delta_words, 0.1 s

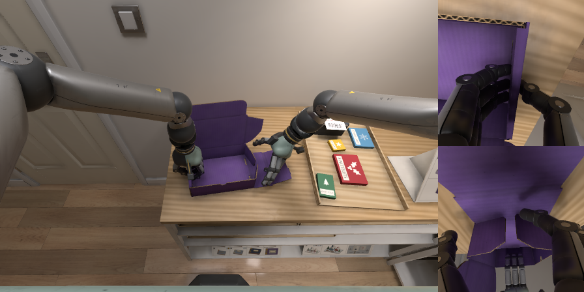R 153 658 421, -51 86 -9, 16 -2 -99, 126, tips 0 -87 137, 23 21 146, 0 85 139, -23 90 137. L -103 665 385, 0 100 0, -99 0 -15, 3, tips 0 14 143, 23 -7 144, 0 -7 143, -23 -7 143. Base. Head 0 53. Camera 1505, 0 80 60, 100 0 0

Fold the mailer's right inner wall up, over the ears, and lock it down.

R left 1 down 1 tipaway 0t500500500i500500500m500500501r500500500 L left 3 down 13 near 4 tipright 4 close 3t500472483i500511495m500512495r500512495 B500500500 E501500
